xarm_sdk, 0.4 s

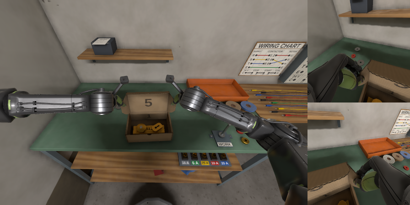R 530 -125 179, 34 38 -86, 75 -66 1, 0, tips 16 38 124, 20 53 126, 6 49 122, -9 40 59, -21 39 53. L 527 132 182, 35 -36 -86, -75 -67 -2, 0, tips 17 -38 124, 23 -54 125, 5 -48 124, -10 -41 58, -21 -40 53. Base. Camera 106 -4 593, 72 -3 -69, -5 -100 0
right.set_servo_cartesian([529.8, -125.0, 179.5, 179.5, -30.5, 48.9])
right.set_gripper_position(0)
right.move_thumb(15.7, 38.3, 123.9)
right.move_index(19.9, 53.0, 126.3)
right.move_middle(6.0, 49.5, 122.4)
right.move_ring(-9.4, 40.1, 58.7)
right.move_little(-21.1, 39.4, 53.1)
left.set_servo_cartesian([527.4, 132.1, 182.0, -178.7, -30.2, -48.9])
left.set_gripper_position(0)
left.move_thumb(17.3, -38.2, 123.5)
left.move_index(23.0, -54.0, 125.3)
left.move_middle(5.0, -47.9, 123.9)
left.move_ring(-9.6, -41.0, 57.9)
left.move_little(-21.3, -40.0, 52.9)
base.move(0.0, 0.0, 0.0)

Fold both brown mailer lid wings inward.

right.set_servo_cartesian([524.2, -99.6, 177.6, 179.8, -30.3, 48.8])
right.move_thumb(18.3, 62.7, 113.2)
right.move_index(19.9, 36.5, 119.9)
right.move_middle(5.5, 43.8, 119.4)
right.move_ring(-10.4, 41.6, 56.7)
right.move_little(-21.0, 40.1, 52.4)
left.set_servo_cartesian([522.7, 106.5, 181.5, -179.0, -30.1, -48.6])
left.move_thumb(18.4, -61.2, 113.5)
left.move_index(21.0, -41.0, 119.4)
left.move_middle(5.0, -39.6, 118.9)
left.move_ring(-10.6, -42.0, 55.9)
left.move_little(-21.3, -41.0, 50.9)
base.move(0.1, 0.0, 0.0)
